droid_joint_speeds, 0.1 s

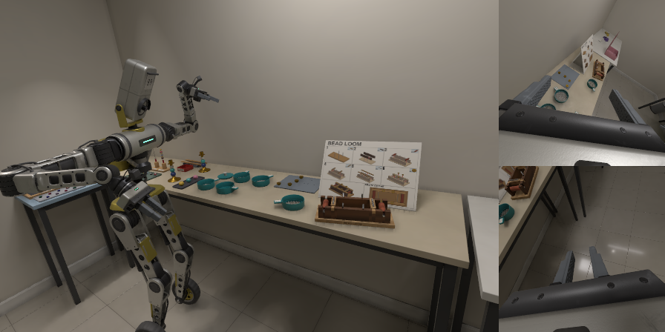R joints 94 99 -97 123 -106 44 20, 440 -394 219, 70 12 -70, 18 -98 0, 29. L joints -26 82 101 127 99 -97 -139, 295 387 526, 90 -4 -42, 4 -98 18, 110. Torso joints 467. Base. Camera 996 -993 592, -34 89 -31, 94 32 -11

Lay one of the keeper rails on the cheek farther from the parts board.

[0.00, -0.03, 0.00, -0.02, 0.00, 0.00, 0.01, 0.74, -0.01, 0.01, -0.02, 0.00, -0.02, 0.02, 0.01, 0.00, 0.000, -0.190, -0.004, 0.44]
